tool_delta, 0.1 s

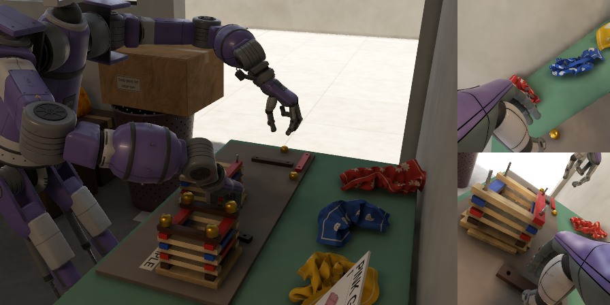R -13 587 973, 0 100 0, 55 0 83, 28, tips 14 25 124, 23 68 126, 6 68 126, -10 40 66. L 151 466 1262, 0 100 0, -93 0 37, 29, tips 14 -25 124, 24 -69 126, 6 -68 125, -10 -40 66. Base. Camera 634, 0 39 92, 100 -1 0

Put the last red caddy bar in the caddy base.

R500500500500500500501t500500500i500500500m500500500r500500500 L447480515500500500501t500500500i500500500m500500500r500500500 B500500500
